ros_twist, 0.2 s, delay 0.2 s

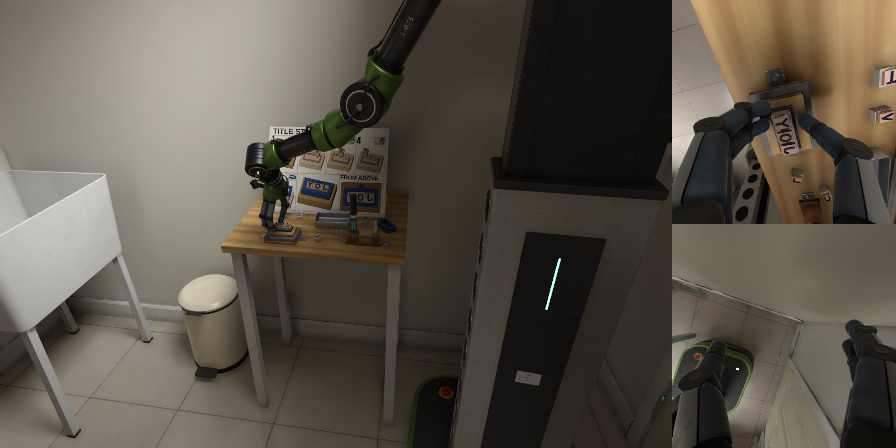R 547 -221 165, 34 0 -94, 47 -87 17, 126, tips 0 -75 146, 12 74 147, -12 74 147. L 181 700 51, -2 9 -100, 97 -24 -4, 30, tips 0 24 146, 12 -23 147, -12 -23 147. Base. Camera -856 204 652, 84 25 -48, 26 -96 -3

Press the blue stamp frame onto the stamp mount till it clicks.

right_twist: {linear: {x: 0.000, y: 0.000, z: 0.000}, angular: {x: 0.00, y: 0.00, z: 0.00}}
right_gripper: {position: 0.126}
right_thumb: {thumb_x: 0.000, thumb_y: 0.000, thumb_z: 0.000}
right_index: {index_x: 0.000, index_y: 0.000, index_z: 0.000}
right_middle: {middle_x: 0.000, middle_y: 0.000, middle_z: 0.000}
left_twist: {linear: {x: 0.007, y: -0.015, z: 0.091}, angular: {x: 0.06, y: -0.05, z: 0.00}}
left_gripper: {position: 0.042}
left_thumb: {thumb_x: 0.000, thumb_y: 0.040, thumb_z: 0.000}
left_index: {index_x: 0.000, index_y: -0.039, index_z: 0.000}
left_middle: {middle_x: 0.000, middle_y: -0.039, middle_z: 0.000}
cmd_vel: {linear: {x: 0.000, y: 0.000}, angular: {z: 0.00}}
